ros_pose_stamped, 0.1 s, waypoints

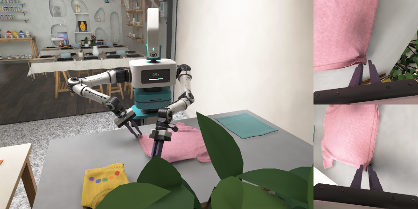R 381 -169 810, 5 53 -85, 10 -84 -53, 20. L 674 -134 808, 50 -34 -80, 85 39 36, 20. Base. Camera 1498 -323 1478, -90 22 -38, 24 97 0
right_pose: {position: {x: 0.3814, y: -0.1692, z: 0.8096}, orientation: {x: -0.960, y: -0.044, z: -0.036, w: 0.276}}
right_gripper: {position: 0.0198}
left_pose: {position: {x: 0.6737, y: -0.1338, z: 0.8084}, orientation: {x: 0.551, y: 0.772, z: 0.008, w: 0.317}}
left_gripper: {position: 0.0196}
base: {forward: 0.0000, left: 0.0000, turn_left: 0.000}

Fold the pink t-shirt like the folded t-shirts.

right_pose: {position: {x: 0.3819, y: -0.1763, z: 0.8103}, orientation: {x: -0.958, y: -0.044, z: -0.034, w: 0.281}}
left_pose: {position: {x: 0.6739, y: -0.1404, z: 0.8089}, orientation: {x: 0.549, y: 0.774, z: 0.007, w: 0.316}}
base: {forward: 0.0004, left: 0.0000, turn_left: 0.000}
